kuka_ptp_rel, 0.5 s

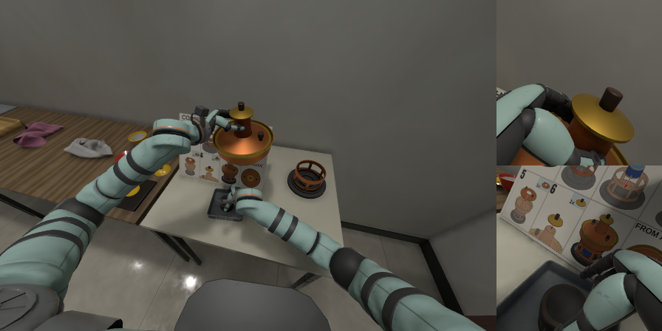R joints 39 4 -53 87 27 -73 97, 445 138 62, -3 47 -88, 100 4 -1, 54, tips 12 -6 105, 13 84 105, 6 36 60. L joints 42 46 -26 123 49 -64 129, 529 89 363, 34 -88 -34, -93 -36 0, 44, tips 12 -10 104, 17 -66 105, 3 -67 105. Torso joints 306. Base. Head 7 43. Camera 109 12 635, 67 9 -73, 12 -99 -1

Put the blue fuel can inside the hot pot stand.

R: PTP_REL {A1 -4.84, A2 12.48, A3 4.19, A4 15.72, A5 8.21, A6 -4.47, A7 -3.12}
R: GRIP(53.7)
R: SET_middle({middle_x 0.0, middle_y -0.1, middle_z 0.9})
L: PTP_REL {A1 -0.16, A2 -0.01, A3 -0.02, A4 -0.03, A5 -0.12, A6 0.17, A7 -0.09}
L: GRIP(28.8)
SET_torso({t1 0.8})
